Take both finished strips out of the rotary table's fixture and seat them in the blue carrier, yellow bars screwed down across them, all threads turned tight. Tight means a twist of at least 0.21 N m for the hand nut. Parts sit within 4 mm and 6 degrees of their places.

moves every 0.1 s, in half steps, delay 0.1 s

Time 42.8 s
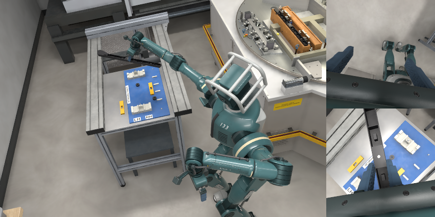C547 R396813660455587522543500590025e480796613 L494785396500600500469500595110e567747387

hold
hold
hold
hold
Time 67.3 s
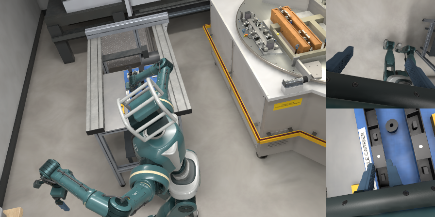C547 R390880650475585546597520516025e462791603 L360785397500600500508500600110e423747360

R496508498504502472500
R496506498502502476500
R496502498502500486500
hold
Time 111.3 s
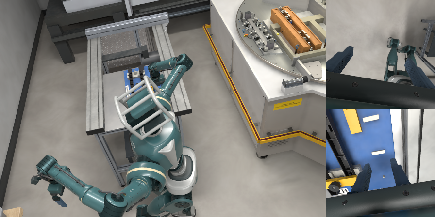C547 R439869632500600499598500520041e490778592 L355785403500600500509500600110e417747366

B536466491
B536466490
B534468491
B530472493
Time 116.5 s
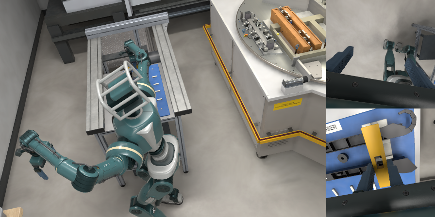C547 R394869705500600500485500599027e427803638 L328785436500600500513500599110e389746395

hold
R498506501
R500514503501500502500
R500526503
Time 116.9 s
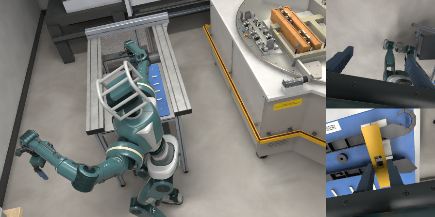C547 R394871705500600500485500599027e426803638 L328785436500600500513500599110e389746395

R500530503501500502500
R497530502503498500500
R500526503
R500520500
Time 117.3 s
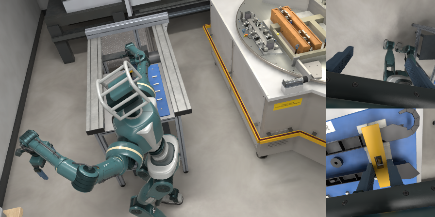C547 R394877705500600501484499599027e425805638 L328785436500600500513500599110e389746395

R500516500
R498512501
R498510501
R498506501
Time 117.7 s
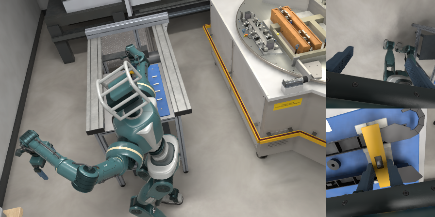C547 R394880705500600501484499599027e423807638 L328785436500600500513500599110e389746395

hold
hold
R498500501501500502515
hold
hold
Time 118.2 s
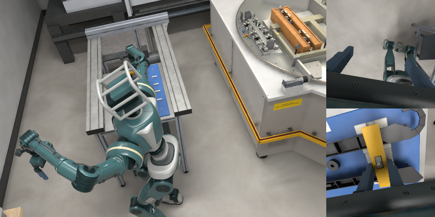C547 R394881705500600501484499599029e424807638 L328785436500600500513500599110e389746395

hold
R501498502
R501488502
R500476497
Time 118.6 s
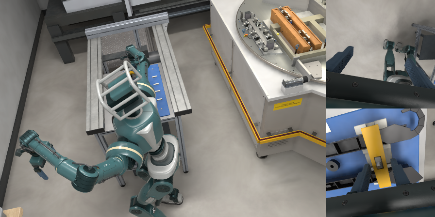C547 R394880705499600502484498599042e424807638 L328785436500600500513500599110e389746395

R501464489499498498500
R503458475499496498500
R505470448499492498500
R505488422497486500500e590460486
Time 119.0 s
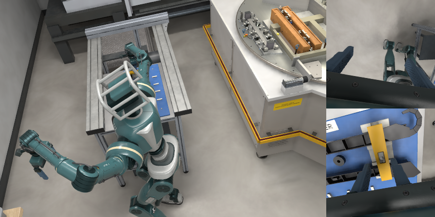C547 R394874703500600501482499598042e430802638 L328785436500600500513500599110e389746395

R506502404497484500500e588466480
R507508395498484501500
R507510411497486500500
R505508438497490500500
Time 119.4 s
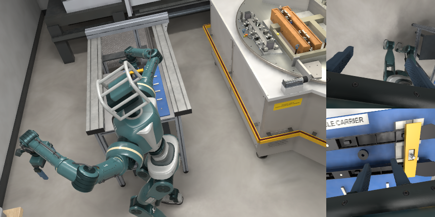C547 R396872684500600501472499596042e448794634 L328785436500600500513500599110e389747395

R500506467
R500502487
hold
hold
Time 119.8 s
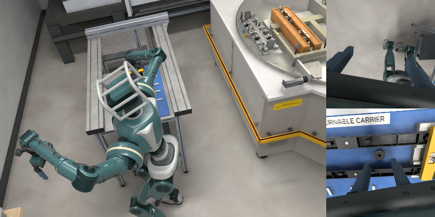C547 R396873675500600500468500595042e453792632 L328785436500600500513500599110e389747395

R500516500500498500500
R499532498
R499550498
R499558498
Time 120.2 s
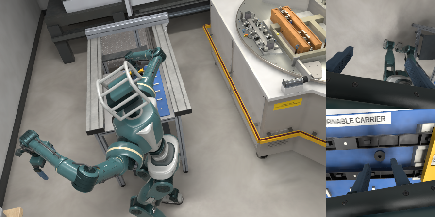C547 R396877675500600500467500594042e452792633 L328785436500600500513500599110e389747395

R502552499
R500540500
R500526500
R499516498
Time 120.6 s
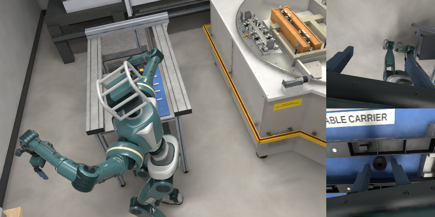C547 R396887675500600500467500594042e447794634 L328785436500600500513500599110e389747395

R500506500
hold
hold
R500500500500500500476
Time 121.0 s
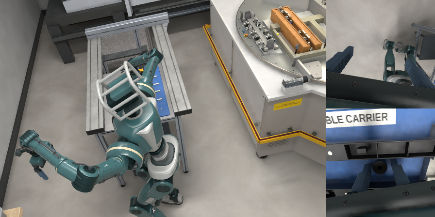C547 R396889675500600500467500594042e446795635 L328785436500600500513500599110e389747395

hold
hold
hold
hold
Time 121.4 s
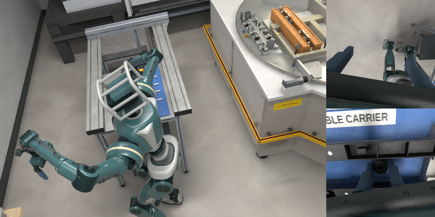C547 R396889675500600500467500594029e446795635 L328785436500600500513500599110e389747395

hold
R500490500
R500478503500496500500
R498466514500480500500
R495458526499460498500
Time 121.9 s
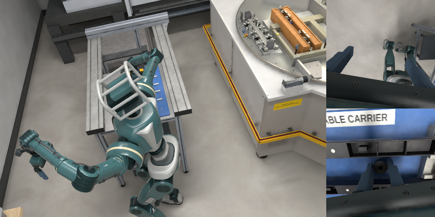C547 R396886675500600500464500593029e447794634 L328785436500600500513500599110e389747395

R493458543497438500500
R492462555498420501500
R489464561498410501500
R489464564500406500500
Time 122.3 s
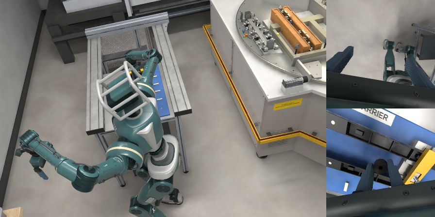C547 R395878685500600499425500566029e445796635 L328785436500600500513500599110e389747395

R491464563500406500500
R492466562501406502500
R492472555500416503500
R493480546500432500500
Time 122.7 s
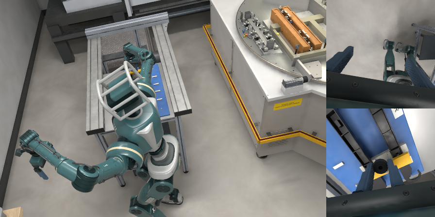C547 R393870699500600500400500504029e435800637 L328785436500600500513500599110e389747395

R495492529500456500500
R497500515500478500500
R499500506503492500500
hold
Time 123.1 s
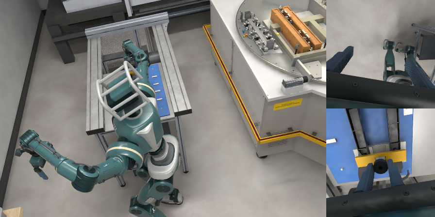C547 R391869704500600499403500477029e425804638 L328785436500600500513500599110e389747395

R503500500
hold
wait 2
R501504502
R500508503
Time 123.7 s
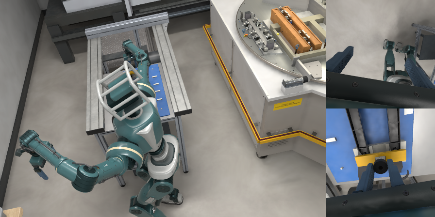C547 R392869704500600500403500477029e426804638 L328785436500600500513500599110e389747395

R500514503
R500518503
R501518502
R500518500
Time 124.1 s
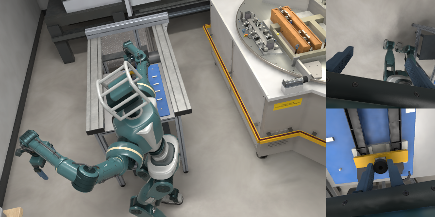C547 R392872705500600500403500477029e424805638 L328785436500600500513500599110e389747395

R500512500
R500508500
hold
hold
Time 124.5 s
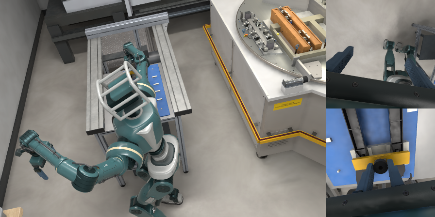C547 R392874705500600500403500477029e424806638 L328785436500600500513500599110e389747395

hold
R500506500
R500510500500506500500
R500508500500544500500
R500504500500586500500
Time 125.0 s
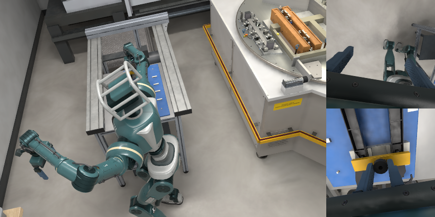C547 R392875705500600500402500478029e423806638 L328785436500600500513500599110e389747395

R500500500499612498500
R500500500500620497500
R498500501502622499500
R500500500502624499500
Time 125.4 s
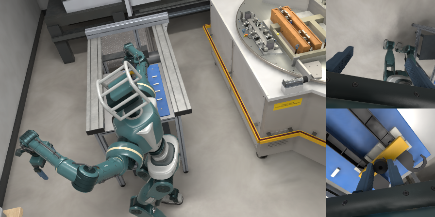C547 R392876705500600500413500549028e423807638 L328785436500600500513500599110e389747395

R498500501502624499500
R498500501500624497500
R498500501502624499500
R500500503502622499500
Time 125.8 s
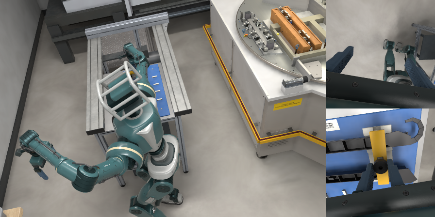C547 R392876705501600500484500599028e422807638 L328785436500600500513500599110e389747395

R500500503500624500500
R500500503502624499500
R500500503502622499500
R500500503502624499500
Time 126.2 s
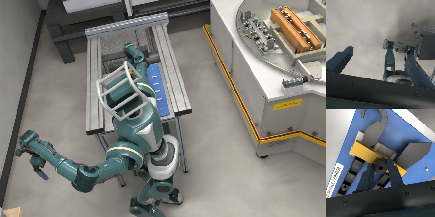C547 R392876705500600499567500574028e422807638 L328785436500600500513500599110e389747395

R501500502503624498500
R501500502503624498500
R501500502500624497500
R501500502500624497500
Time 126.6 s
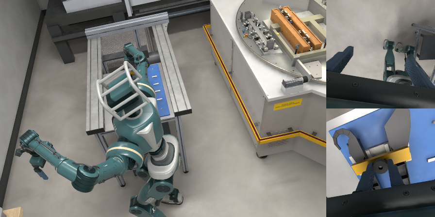C547 R392876705500600500600500493028e423807638 L328785436500600500513500599110e389747395

R501500502500622497500
R501500502500622497500
R501500502500624497500
R501500502500624497500
